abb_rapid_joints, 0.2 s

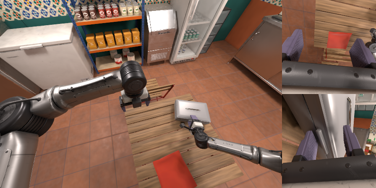R joints -2 67 -51 111 -33 -60 25, 384 -453 77, 81 -35 -47, 43 -19 88, 53. L joints 90 10 -82 100 92 -98 90, 446 -51 407, 0 0 -100, 0 -100 0, 94. Torso joints 389. Base. Camera 229 -18 806, 54 -15 -83, -26 -96 0
T_ROB_R: MoveAbsJ [-2.1,67.1,-51.2,111.0,-33.2,-59.6,24.7], vmax, fine, tool0;
T_ROB_R: g_MoveTo 53.1;
T_ROB_L: MoveAbsJ [90.2,10.2,-81.6,100.0,91.7,-98.2,89.9], vmax, fine, tool0;
T_ROB_L: g_MoveTo 94.0;
Set_torso [388.6];
Set_base [0.0,0.0,0.0];

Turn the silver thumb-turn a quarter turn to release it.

T_ROB_R: MoveAbsJ [-2.5,67.1,-51.3,110.1,-33.9,-59.1,25.5], vmax, fine, tool0;
T_ROB_R: g_MoveTo 54.0;
T_ROB_L: MoveAbsJ [90.2,10.2,-81.6,100.0,91.7,-98.2,90.0], vmax, fine, tool0;
